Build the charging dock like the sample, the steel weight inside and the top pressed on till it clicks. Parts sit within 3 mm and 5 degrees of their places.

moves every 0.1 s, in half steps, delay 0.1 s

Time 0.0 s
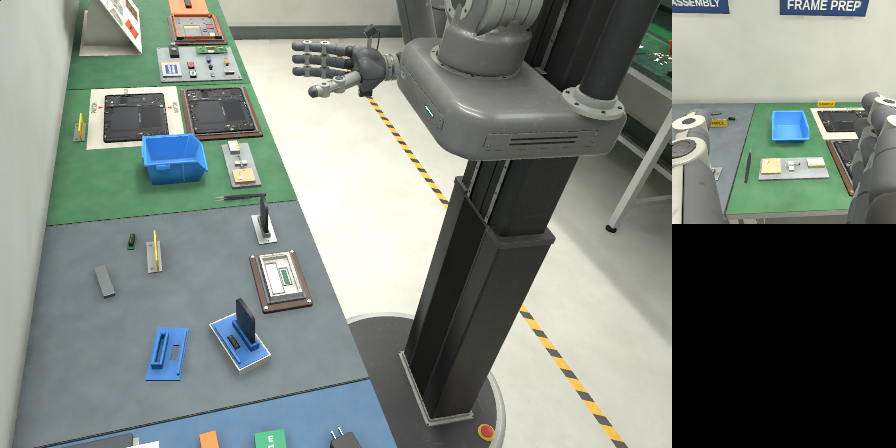C540 R498631538404507475475504597152t500408676i530590678m500590678r470590678e532533554

hold
B495500500
B482500500
B466500500
B456500500
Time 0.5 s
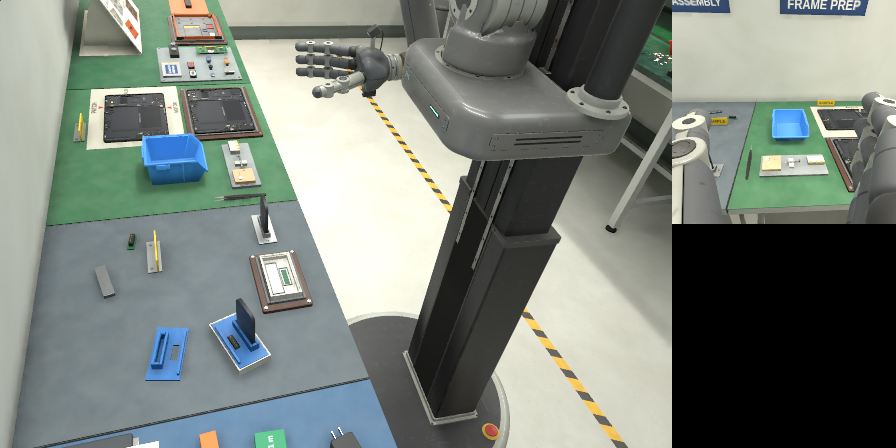C540 R502632539404507474475504597152t500408676i530590678m500590678r470590678e535533555

B454500501
B461500501
B474500501
hold
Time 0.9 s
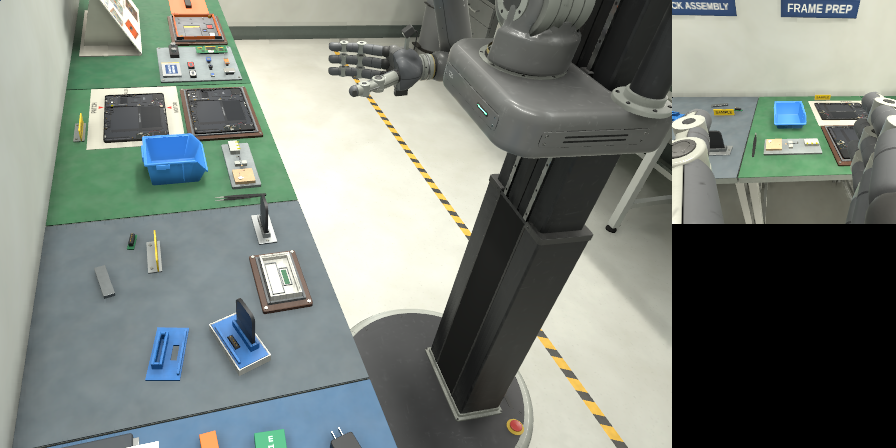C540 R521631544404507474475504597152t500408676i530590678m500590678r470590678e553533559

hold
hold
hold
hold
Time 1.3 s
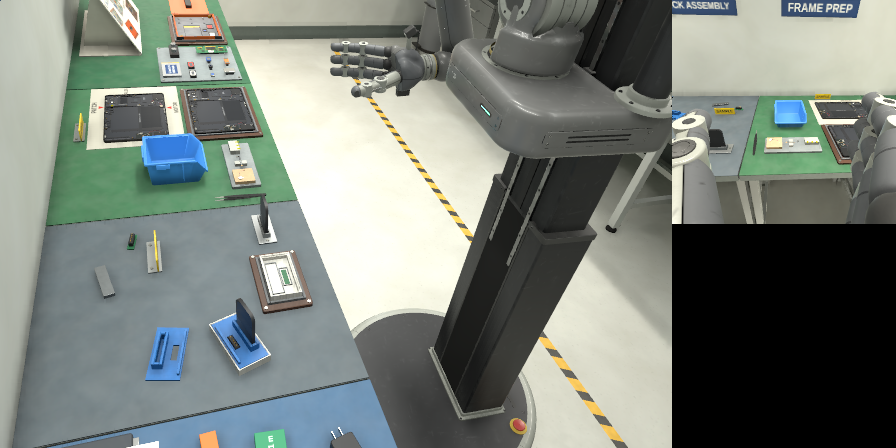C540 R521631544404507474474504597152t500408676i530590678m500590678r470590678e555533560

hold
hold
Ri500501500r500501500
Ri500508497r500508497
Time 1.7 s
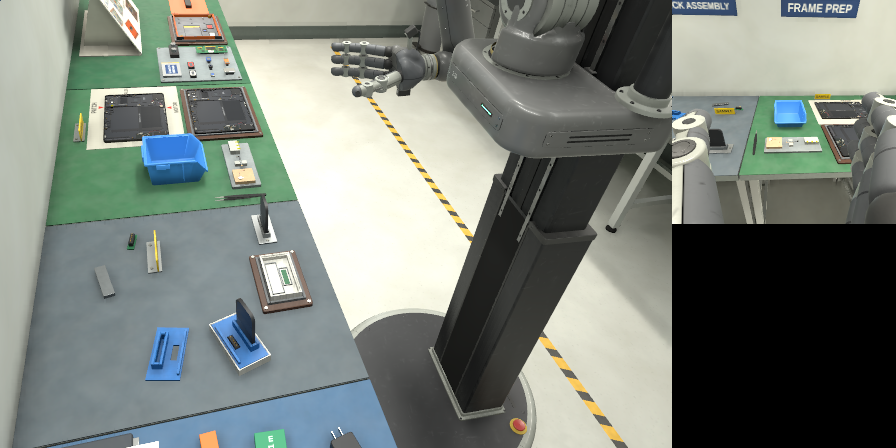C540 R521631544404507474475504597152t500408676i530590678m500590678r470590678e556533560

Ri500517491r500517491
Ri500528483r500528483
Ri500523485r500523485
Ri500517487r500517487
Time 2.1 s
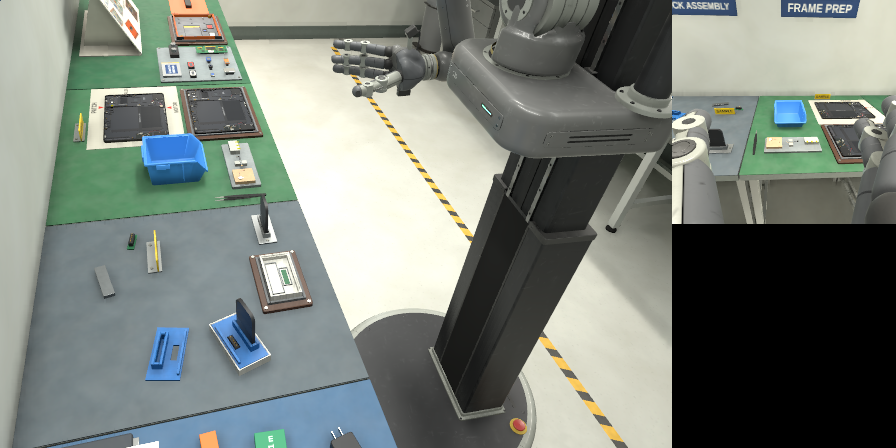C540 R521631544404507474475504597152t500407676i530612667m500590678r470612667e556533560

Ri500509493r500509493
hold
hold
R490502489501500497500t500506500m500494500
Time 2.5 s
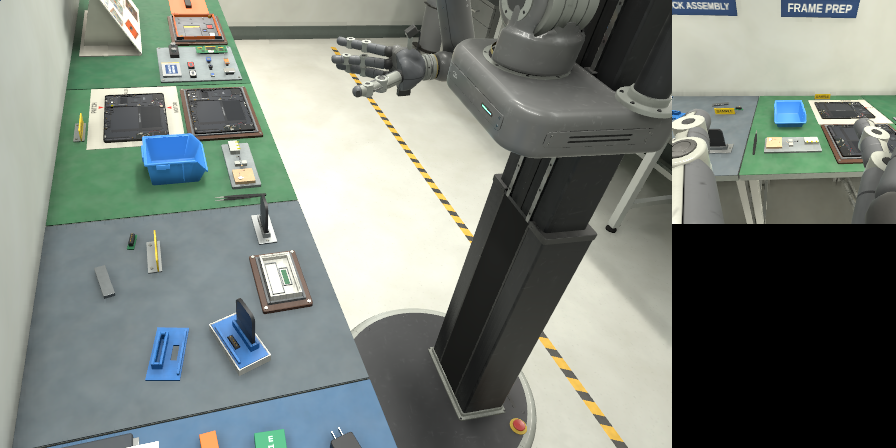C540 R521631544404507474475504597152t500407676i530625657m500590678r470625657e556533560

R476506474502500495500t500512500m500488500
R454512453507498489500t500511500m500489500
R434516432507498485500t500510499m500490499e412482448
R420518418508496480500t500508499m500489499e396476428
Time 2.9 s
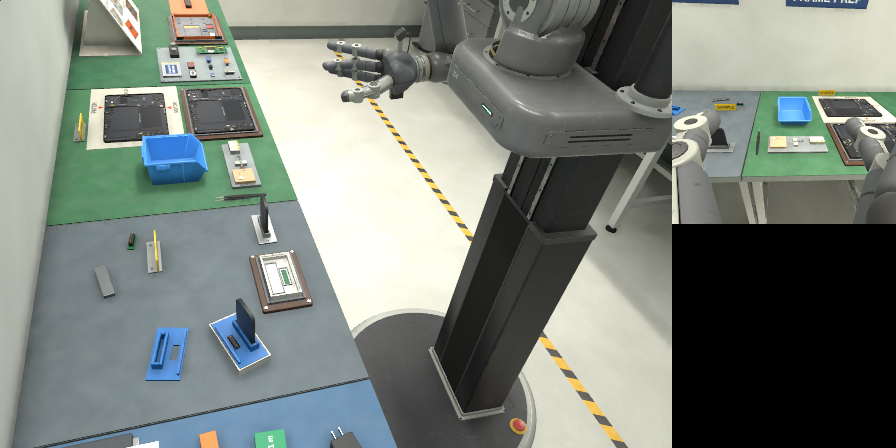C540 R514633537404513474474502597136t500419676i530625657m500578679r470625657e549532556

R416520411510496480500t500507500m500489500e399472417
R416522411512496479500t500506500m500488500e406468408
R416524411512496479500t500507500m500487500e411466398
R416524411510496480500t500507500m500488500e418464389
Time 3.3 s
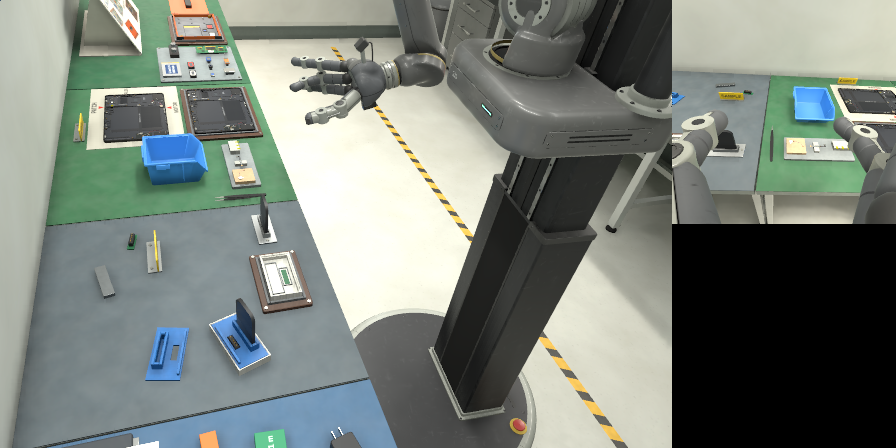C540 R496639517408530473471499596114t500427676i530625657m500564678r470625657e527526539

R413524410510496480500t500508499m500488500
R413526410510494480500t500508499m500488500
R416526411509494478500t500509500m500490500e453462368
R416526411511496477500t500509500m500495500e465464364
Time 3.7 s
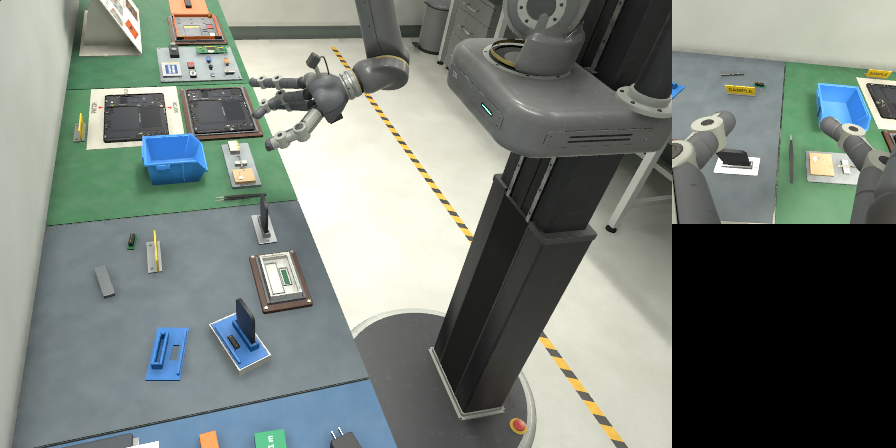C540 R477645497415545472467497594090t500436676i530625657m500549678r470625657e512519515

R413526410512496479500t500510500m500497500e475468369
R414528412510494480500t500510500m500498500e485476378
R414530414510494480500t500510500e492484386
R416532413510494480500t500502500m500495500e496490398
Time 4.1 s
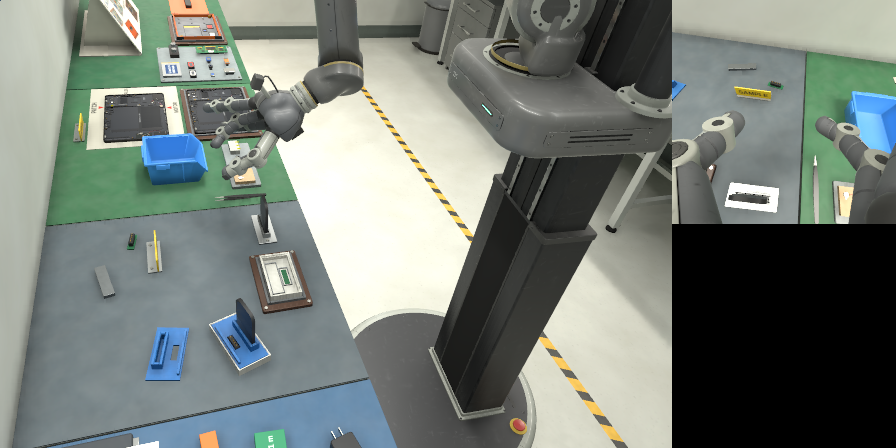C540 R458652478425559472462496593076t500446676i530625657m500545678r470625657e506513487

R416534413509494478500t500513499i500497503m500478496r500497503e497500408
R417536415509494478500t500501500i500499500m500498500r500499500e497510418
R418538417510494480500t500503500i500500499m500506501r500500499e493520432
R418540417508494480500i500502498r500502498e488532449
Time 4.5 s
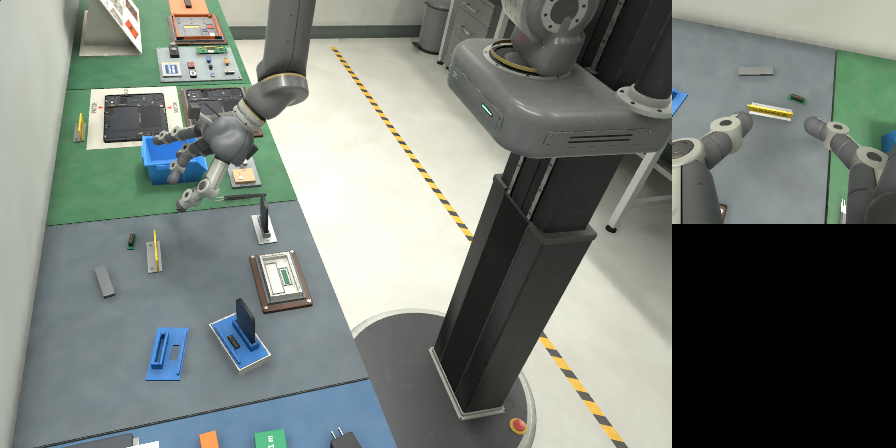C540 R440660458436572472457497590059t500453676i530623659m500535677r470623659e505514467

R418544419508494480500e484542467
R424548423508494480500t500501500m500502500e479552488
R430552427507494483500e473564514
R441556440505494485500e470572536
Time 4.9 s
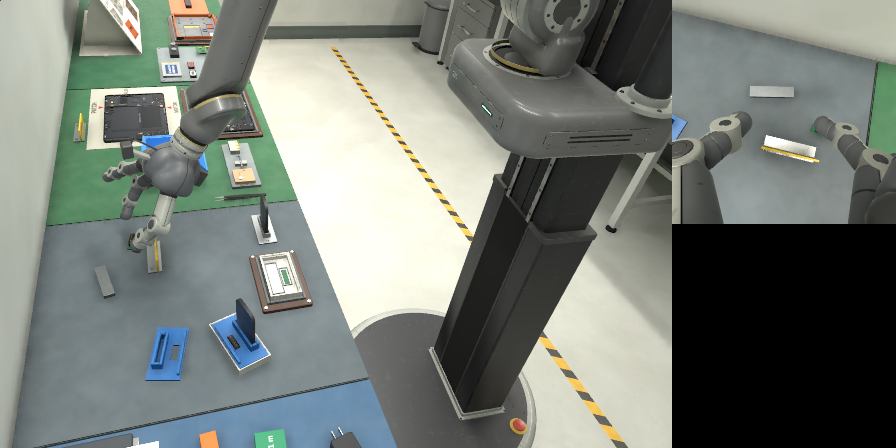C540 R423671440449582473452499588068t500453676i530625656m500544678r470625656e501523460

R452558455505496490500e472578552
R470548475502498495500e479566543
R488534491e491540522
R497518497e496520508
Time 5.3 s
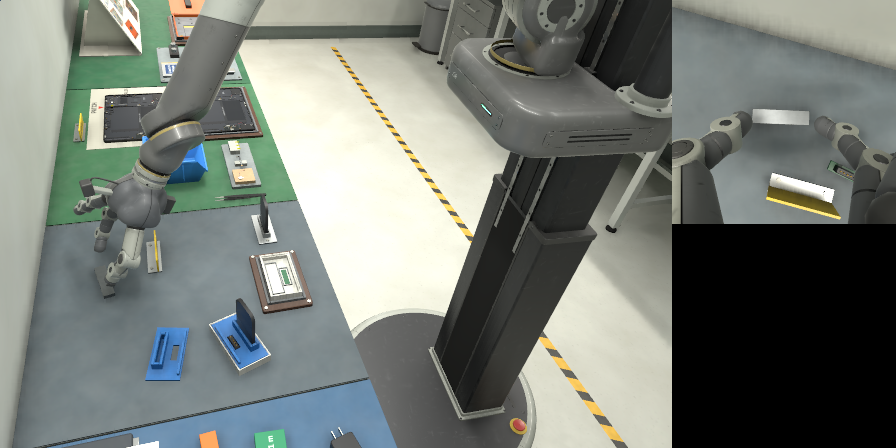C540 R414682431455586474449500586068t500453676i530625657m500544678r470625657e495539469

R500506500e499506498
Re500500500
Re499500498
R503500501499500498500e499500498
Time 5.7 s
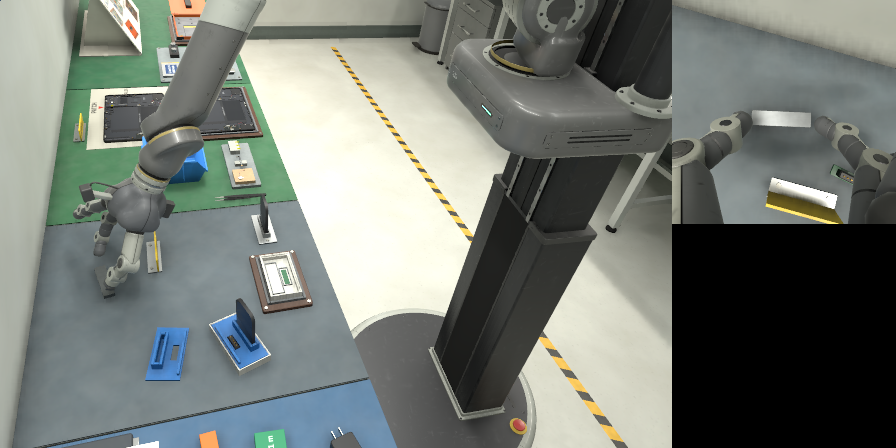C540 R413683431455586474449500586068t500453676i530625657m500544678r470625657e495542470

hold
hold
R500500500
hold
R498506501
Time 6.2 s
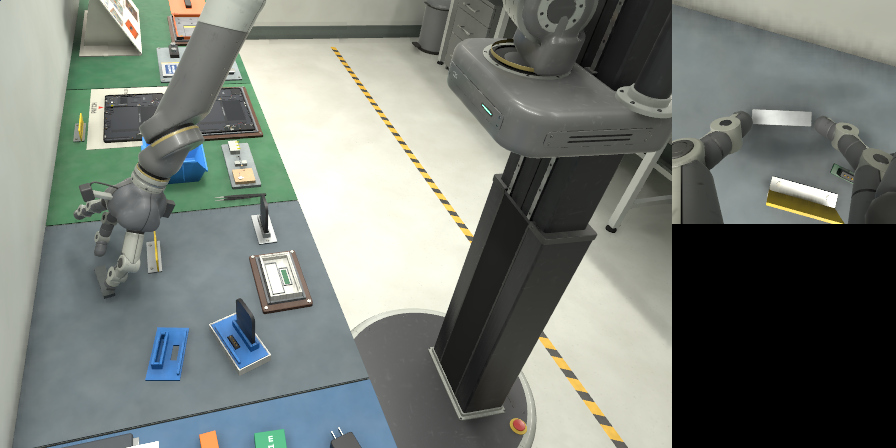C540 R414683431456586474449500586068t500453676i530625657m500544678r470625657e495542470

R498512501
R498518501501500502500
R498522501t500503500m500497500
R499520498i500499501m500495499r500499501
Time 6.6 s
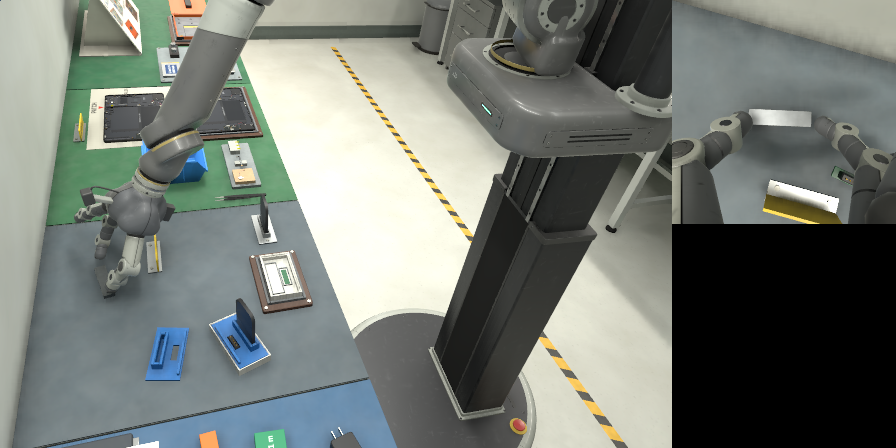C540 R413686431455586474449500586068t500453676i530625657m500544678r470625657e494544469

R499514503t500502500i500500501m500498500r500500501
R498506501t500504499i500499501m500494499r500499501
Rt500501500i500499500m500501500r500499500
Rt500501500i500499500m500501500r500499500
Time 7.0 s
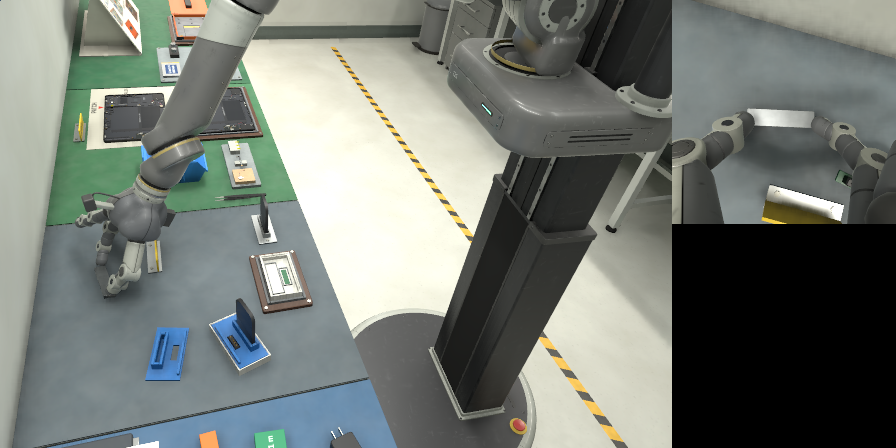C540 R413689431455586474449500586060t500456676i530624658m500539678r470624658e494546467

R500502500t500502500i500502498m500498500r500502498
Rt500505500m500495500
R500502500
Rm500495500
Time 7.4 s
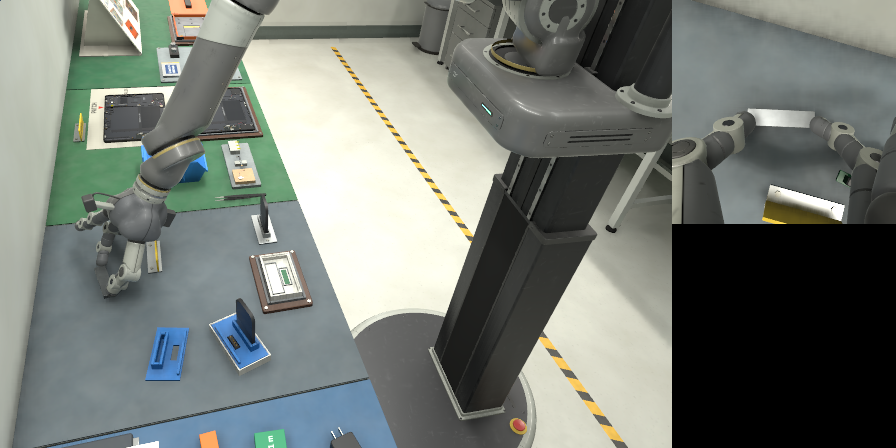C540 R413689431455585474449500586058t500457676i530621661m500538678r470621661e494546467

Rt500505500m500495500
Rt500505500
hold
Rt500504499i500503497m500493498r500503497
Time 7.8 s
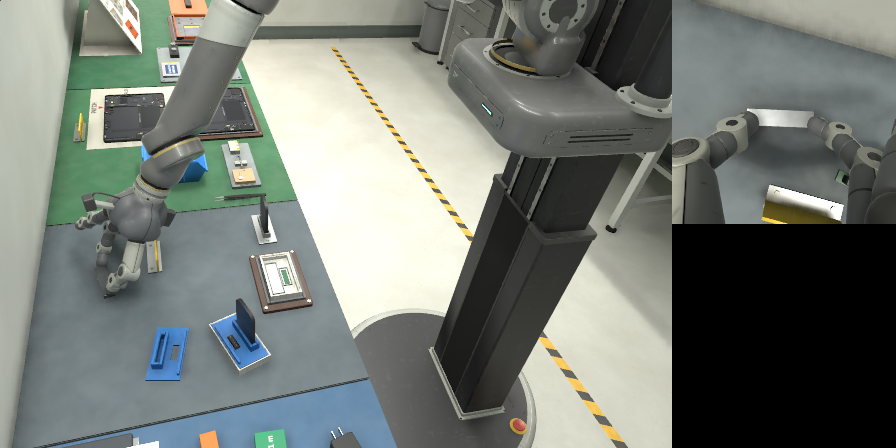C540 R413689431455585474449500586053t500460676i530621660m500537678r470621660e494546467

Rt500509498i500499500m500484496r500499500
Rt500515496i500495504m500476493r500495504
Ri500493505r500493505
Ri500495504r500495504
Ri500497502r500497502
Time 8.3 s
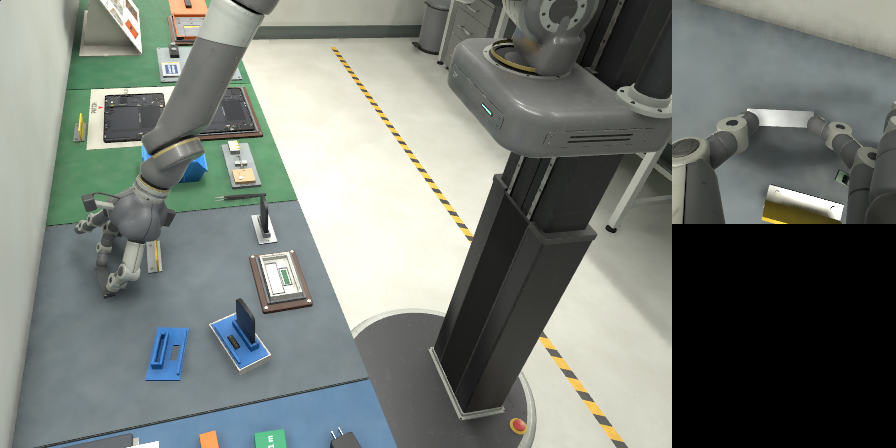C540 R413689431455585474449500586053t500460676i530613667m500536678r470613667e494546467

Ri500499501r500499501
hold
Ri500498501r500498501
R502494499
R508480499
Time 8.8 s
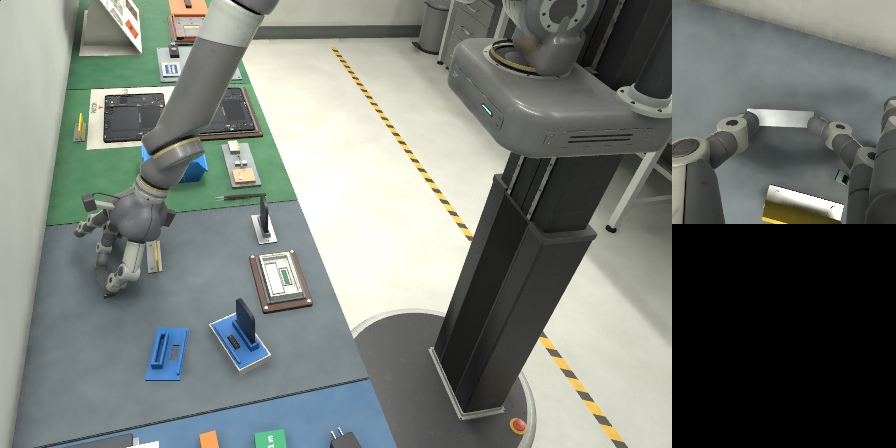C540 R413689431455585474449500586053t500460676i530608670m500536678r470609670e494546467

R528458496i500496502r500496502
R554440496500504500500i500495503r500495503
R577434496500506500500
R594438496500508500500i500496502r500496502
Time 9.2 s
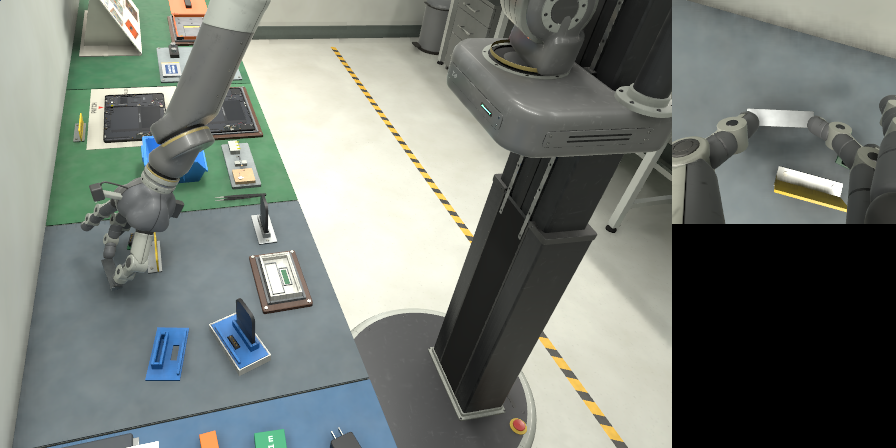C540 R419681431455585474450500587053t500460676i530604672m500536678r470604672e497535459

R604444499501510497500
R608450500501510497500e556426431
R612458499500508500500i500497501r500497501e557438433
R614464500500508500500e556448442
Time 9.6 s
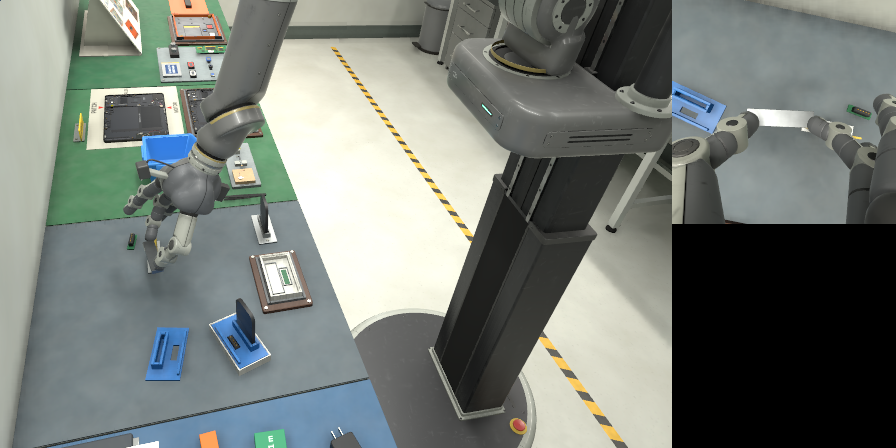C540 R441668431454586477456500590053t500460676i530600674m500536678r470600674e508517444

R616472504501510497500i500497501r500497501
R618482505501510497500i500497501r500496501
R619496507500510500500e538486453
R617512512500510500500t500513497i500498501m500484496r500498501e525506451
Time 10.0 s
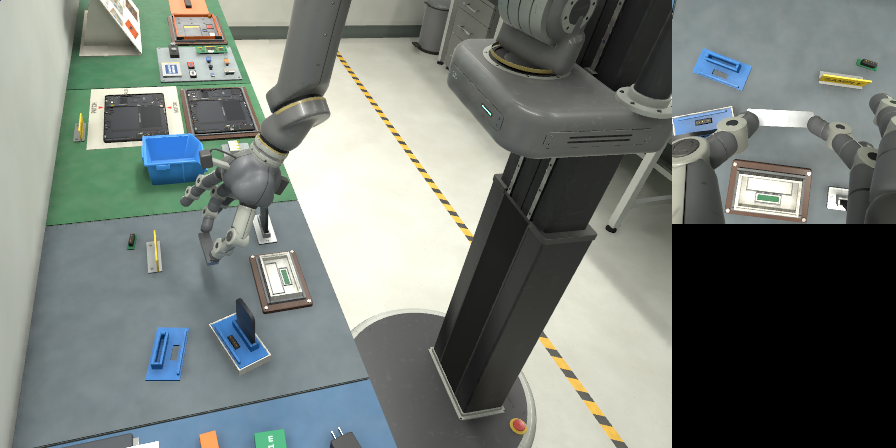C540 R466662431452586481463500593040t500465675i530596676m500528676r470596676e520507433

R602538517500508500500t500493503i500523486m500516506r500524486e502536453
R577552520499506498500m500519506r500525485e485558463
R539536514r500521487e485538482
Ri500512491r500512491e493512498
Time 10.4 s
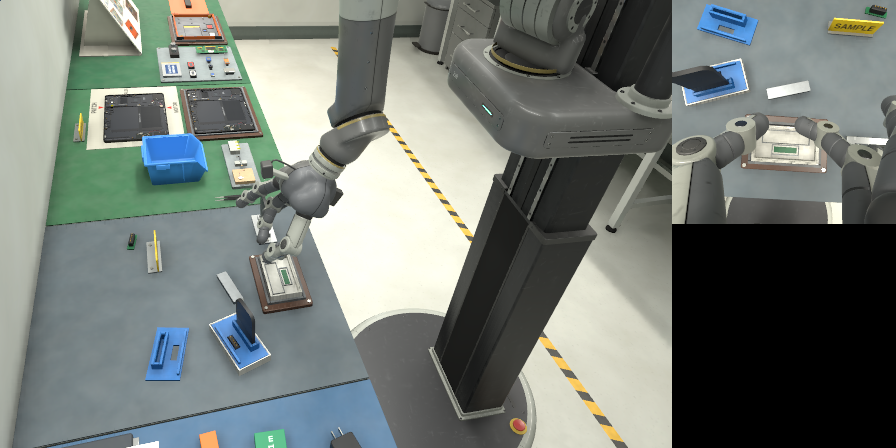C540 R488668435451586484468500595034t500469675i530612667m500526677r470612667e521513423

Ri500508493r500507494
R498500501t500496500i500506495m500505500
R485498499500494500500t500488500m500512500r500503497
R467500497500486500500r500505496
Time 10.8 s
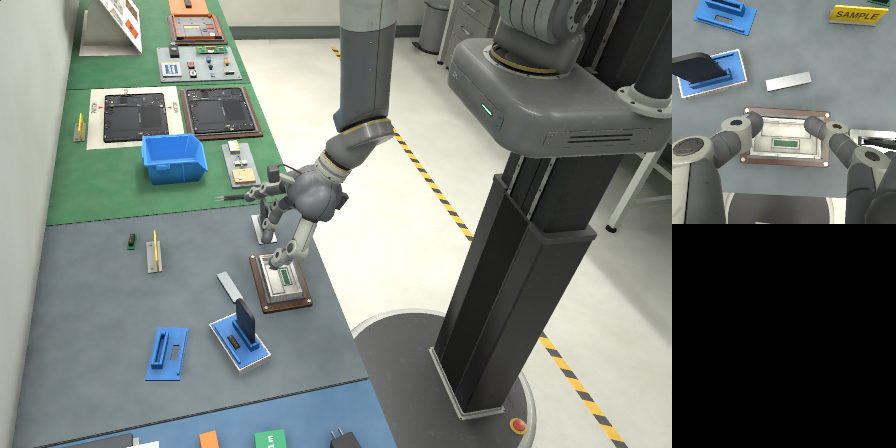C540 R489670436451586484469500595045t500464676i530623658m500533678r470621660e521515423

R440510493500476500500
R423526493500468500500r500503497e462524537
R434546494500472500500e458546525
R456558496500482500500e462560513
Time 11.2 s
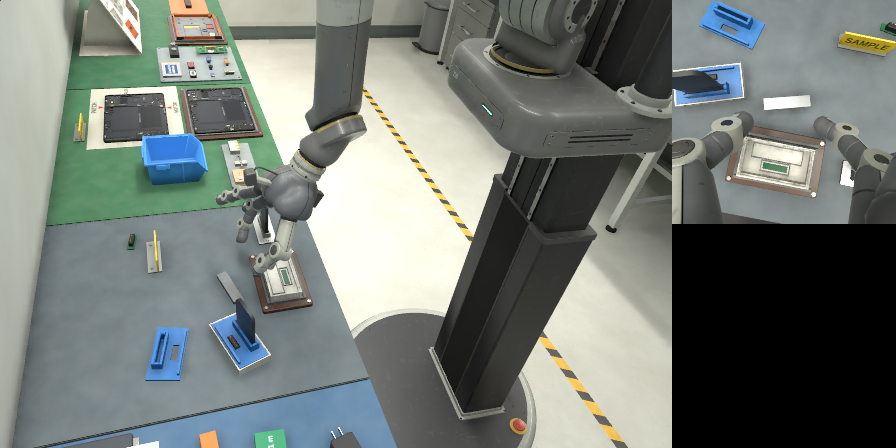C540 R477672434454586476453500588066t500454676i530625657m500544678r470625657e515517429

R480550497500490500500e474552505
R495534498e485534501
R500514500e495516498
R501504502
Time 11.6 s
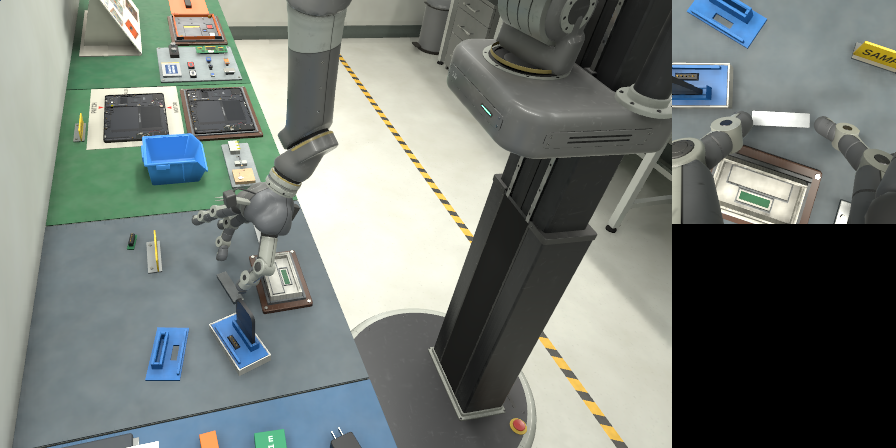C540 R471683433457586472445500584067t500454676i530625657m500544678r470625656e509527430

hold
hold
R502506499
R502514499
R500522500
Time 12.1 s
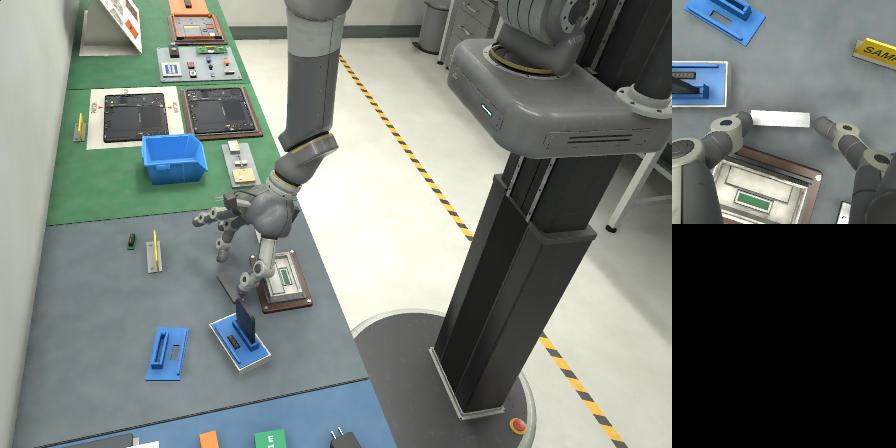C540 R471684433457586472445500584067t500454676i530625657m500544678r470625656e509529430

R500524500t500503500m500498500
R500520500t500504500i500498501m500494500r500498502
R501514502t500502500i500500501m500498500r500500501
R498506501t500505499i500499501m500493499r500498502
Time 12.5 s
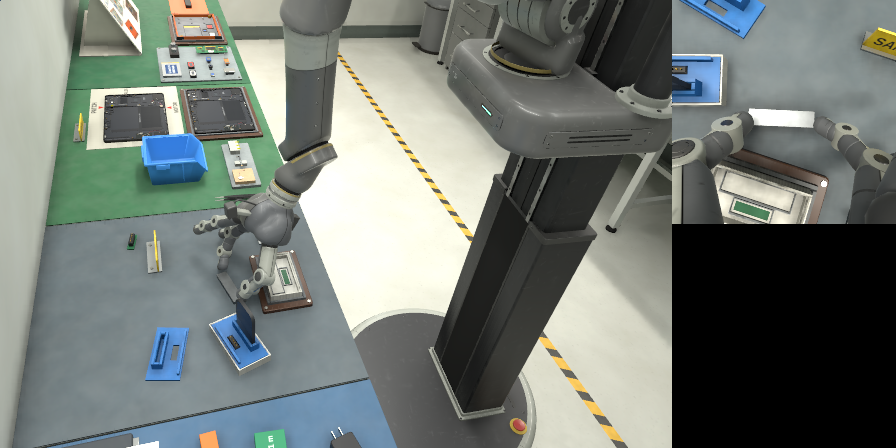C540 R471689433457586472445500584064t500455676i530624657m500542678r470625657e507533430

Rt500501500i500501499m500501500r500500499
hold
R500502500t500504500m500497501r500502498
Rt500505500
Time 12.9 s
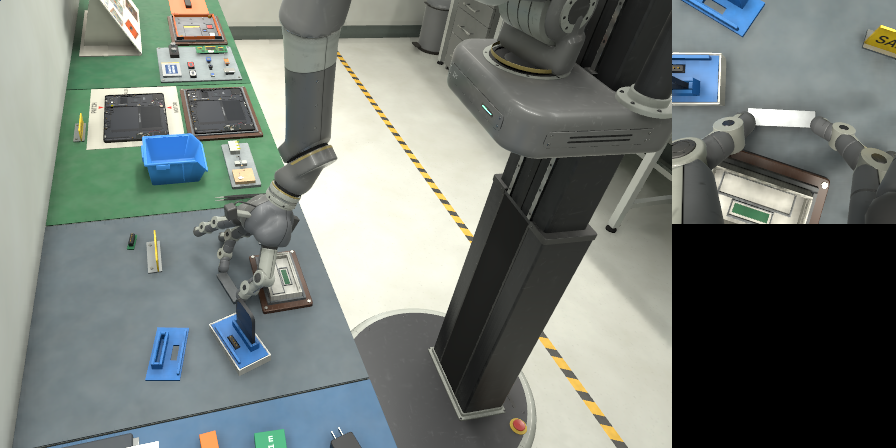C540 R471689433457586472445500584060t500456676i530624657m500540677r470621660e507534430

hold
Rt500505500m500495500
Rt500505500m500495500
Rt500505500m500495500
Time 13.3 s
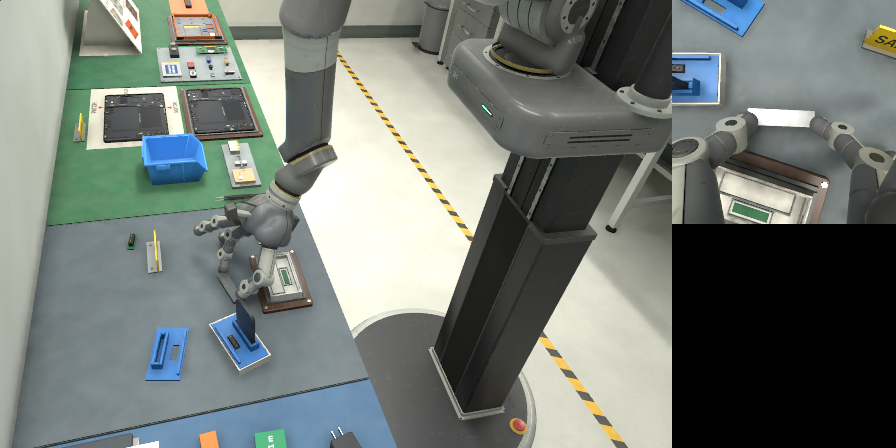C540 R471689433457586472445500584055t500460676i530624657m500538678r470621660e507534430

Rt500502500m500495499
Rt500508498i500498503m500487497r500500499
Rt500513497i500495505m500479495r500497503
Rt500515496i500493506m500476493r500493505
R500504500i500492506r500493505
Ri500492506r500493505
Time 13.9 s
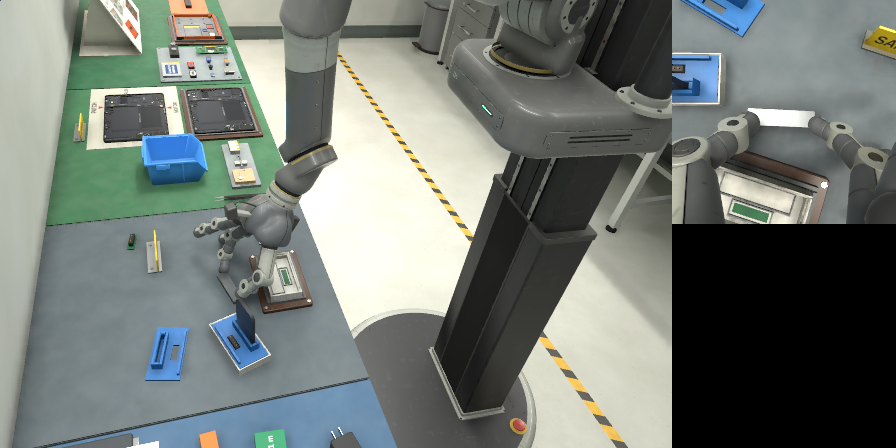C540 R471689433457586472445500584053t500461676i530620661m500537678r470617664e507534430

Ri500492506r500492505
Ri500492505r500492505
Ri500492505r500493504
R500502500i500492505r500492504
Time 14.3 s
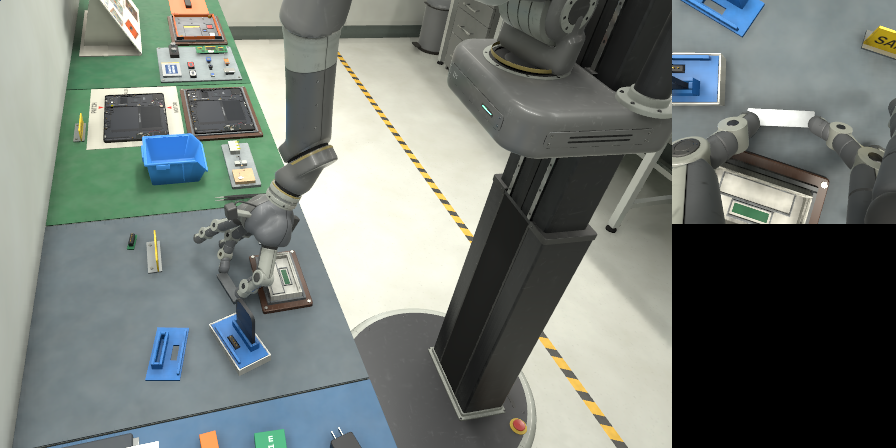C540 R471689433457586472445500584053t500461676i530610668m500537678r470608670e507534430

R502490499i500492505e505490496
R504472499500502500500i500492505r500492504e511472496
R518444496498510501500i500494503r500492504e526444489
R538424493500518500500
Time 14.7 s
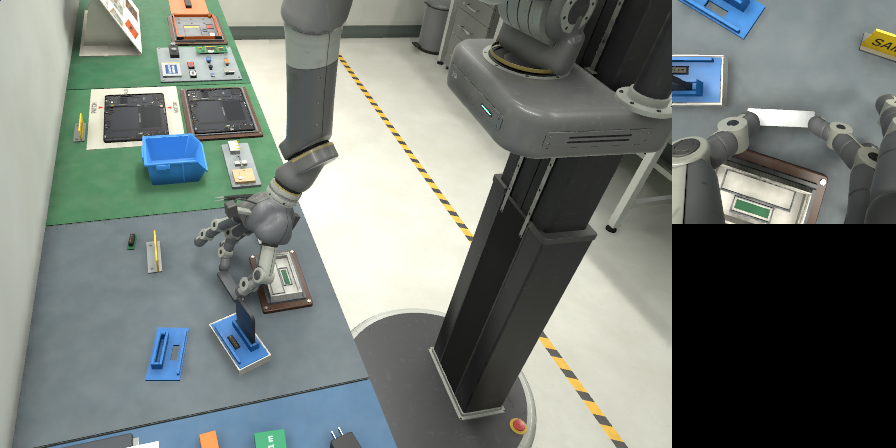C540 R471686433456586472446500584053t500461676i530601674m500537678r470600674e508531429

R561422491500528500500
R578438494500534500500i500498501e561438462
R574474506500526500500e541476460
R561510517500516500500e511516471
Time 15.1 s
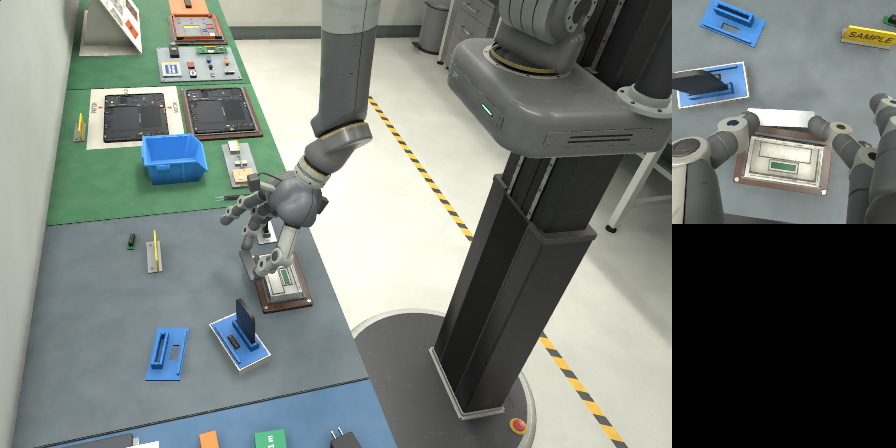C540 R484671432452586481463500593053t500461676i530597675m500537678r470595676e519515424

R537542527e480552486
R517556530e463568498
R505546526e468556505
R500530517
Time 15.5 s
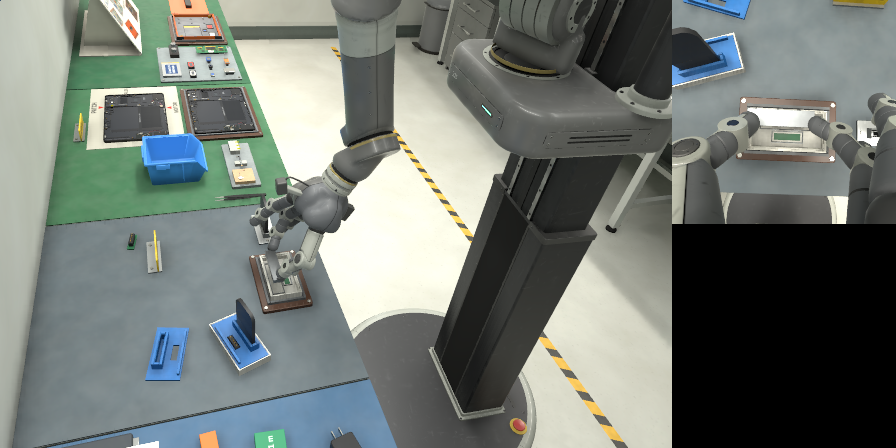C540 R492677437451586484470500595053t500461676i530596676m500537678r470595676e517524420

R501514508
hold
hold
R499502498501502497500
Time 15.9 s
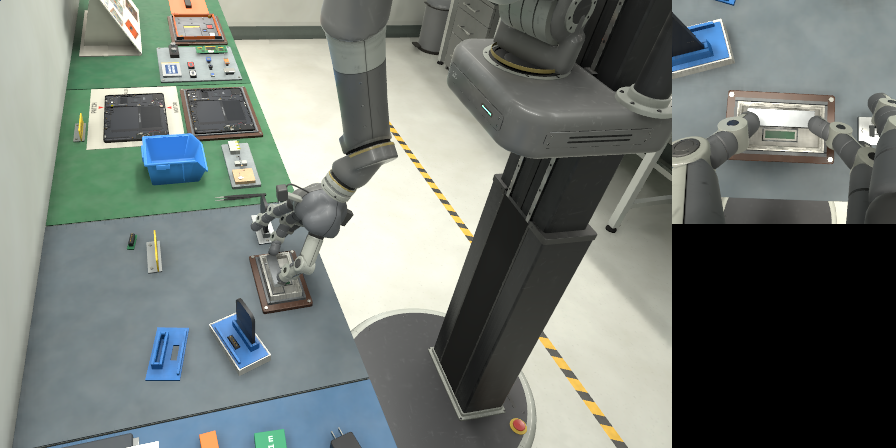C540 R493682440451586484470500595053t500461676i530596676m500537678r470595676e514529421

R497506499502502495500
R499510498
R500512500501500497500
R500512500
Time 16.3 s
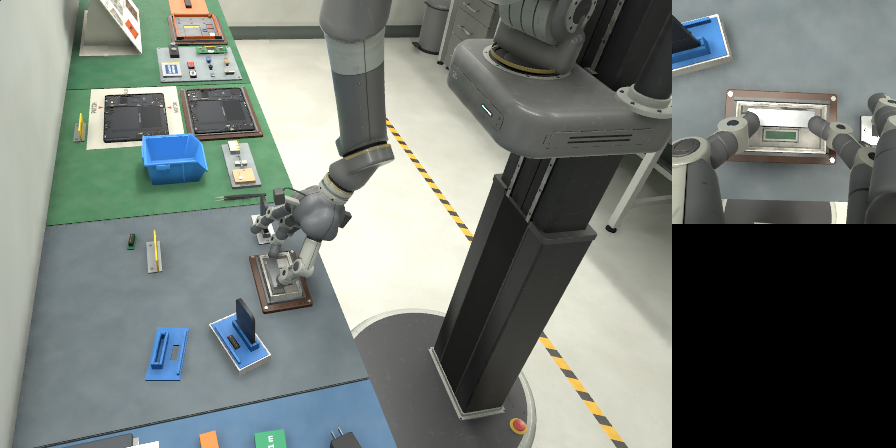C540 R492683439453587486470500596053t500461676i530596676m500537678r470595676e515529420

R500510500
R500506500
R500504500
hold
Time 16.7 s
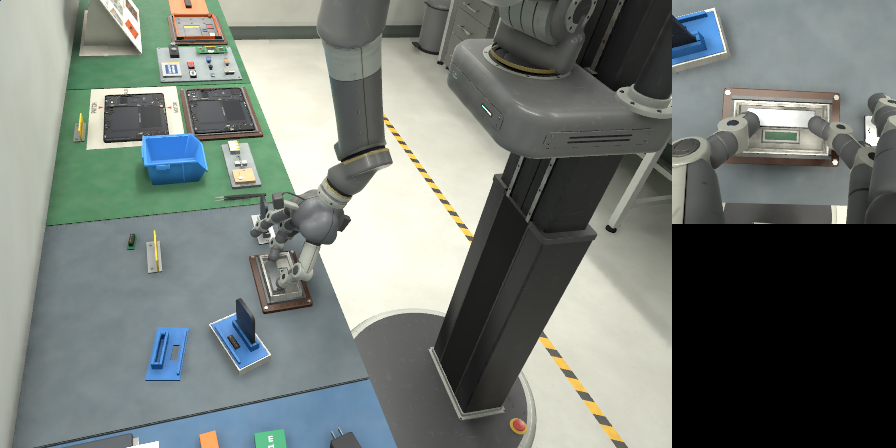C540 R492685439453587486470500596053t500461676i530596676m500537678r470595676e514531420

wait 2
Rt500513497i500502499m500479495r500502499
Rt500506499i500513492m500489498r500514493
Rt500498500i500517490m500500499r500517491
Rt500495500i500522485m500504500r500520488
